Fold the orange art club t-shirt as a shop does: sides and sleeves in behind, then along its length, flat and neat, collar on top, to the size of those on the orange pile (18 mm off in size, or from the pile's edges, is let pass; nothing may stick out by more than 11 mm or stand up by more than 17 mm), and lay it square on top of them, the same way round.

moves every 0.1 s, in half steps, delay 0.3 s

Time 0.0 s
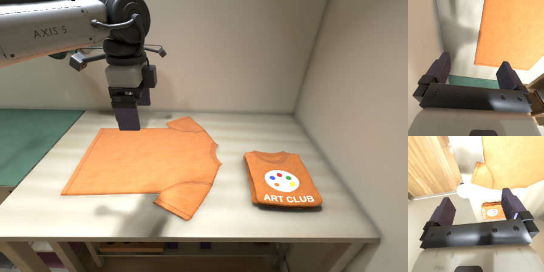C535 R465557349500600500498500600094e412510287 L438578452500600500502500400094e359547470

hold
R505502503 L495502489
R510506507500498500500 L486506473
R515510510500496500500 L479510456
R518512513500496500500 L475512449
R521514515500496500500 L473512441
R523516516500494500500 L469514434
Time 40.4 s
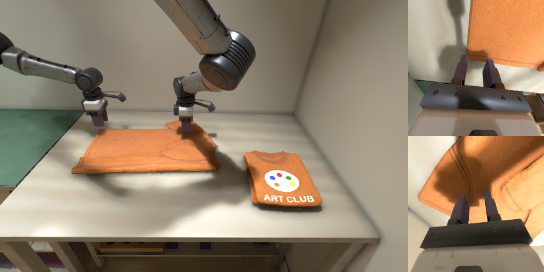C535 R485621440501600500506500400033e513534375 L397619439500600499505499400033e319548442

R499496569
R499496561
R500496544
R500498529
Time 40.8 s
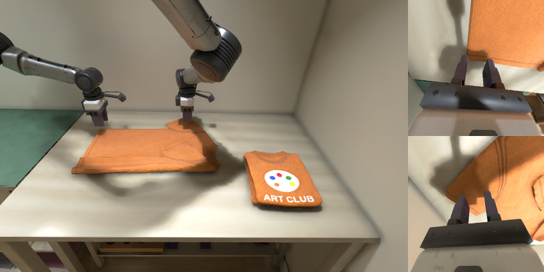C535 R485620459500600500506500400033e505534392 L397619439500600500505499400033e319548442

hold
hold
hold
hold
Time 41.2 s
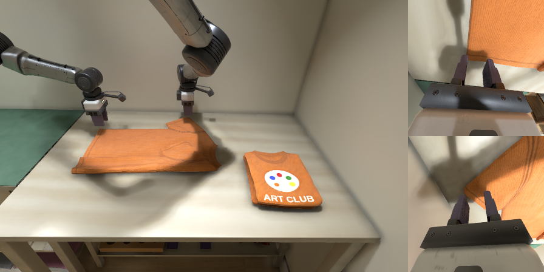C535 R485619467501600500506500400033e502533398 L397619439500600499505499400033e319548442

hold
R501504502 L500504500
R501506502 L500508500
R498510501 L500512500
R500516500 L499516498
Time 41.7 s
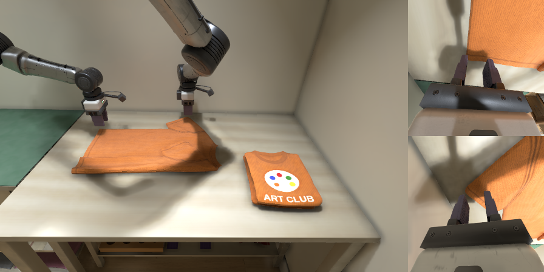C535 R484619467501600500506500400033e501533398 L397619439500600499505499400033e319548442

R500520500500498500500 L499520498
R499522502 L500522500502498499500
R499524502 L500524500
R501522502501500502500 L498524499
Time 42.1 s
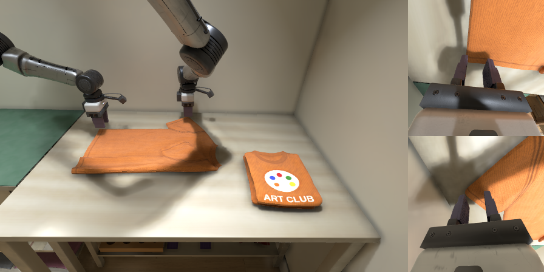C535 R485622468501600500506500400033e499534399 L397622439500600499505499400033e320549441

R499520502 L500520500
R500518500 L500518500
R500512500 L500514500
R500508500 L500508500
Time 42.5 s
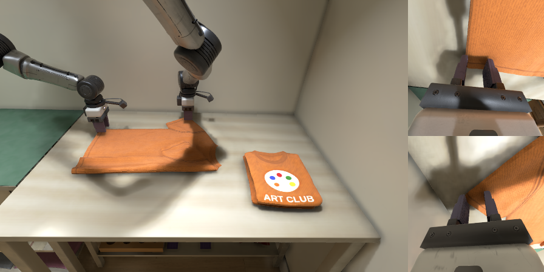C535 R484627468500600500506500400033e495536401 L397627439500600500506500400033e321550440

hold
L500500500
hold
hold
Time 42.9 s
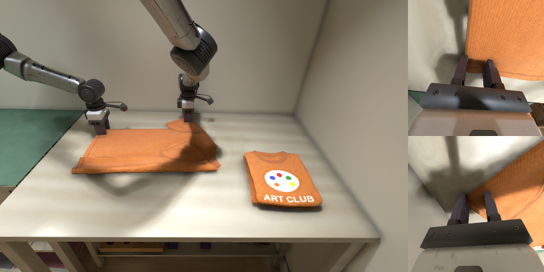C535 R484630468500600500506500400033e493536402 L397630439500600500506500400033e322550439

hold
R500504500 L500502500
R500506500 L500504500
R500506500
L500502500
hold
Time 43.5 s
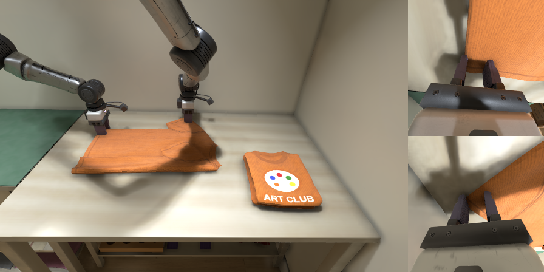C535 R484630468500600500506500400033e493536402 L397630439500600500506500400033e322550439

L500504500
R499504498
L500502500
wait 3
R499504498500500500496 L499504498500500500496
R499504496
R500504494500500500492 L501502496500500500492
L500504494
R500504492500500500490 L500504494502500499497
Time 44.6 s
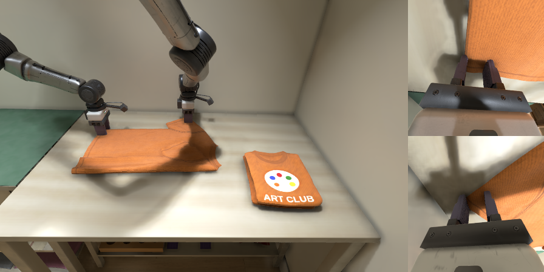C535 R484630468500600500506500400033e493536402 L397630439500600500506500400033e322550439

R500504492 L500504492
R500506492500500500496 L500504492500500500496
R500506492 L500504492
R500506492500500500496 L498504494500500500496
